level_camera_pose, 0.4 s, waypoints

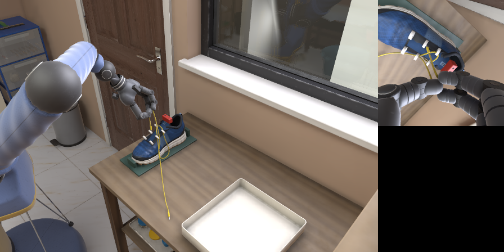R -169 746 1130, 56 80 19, 19 -35 92, 0, tips 0 -8 157, 15 5 159, -15 5 159. Base. Camera 961, -1 59 81, 100 2 0
R458686533556580519519465592000t500500500i500500500m500500500 B500500500

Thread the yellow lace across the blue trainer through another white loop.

R459689533556580519519465592000t500504496i500497497m500496498
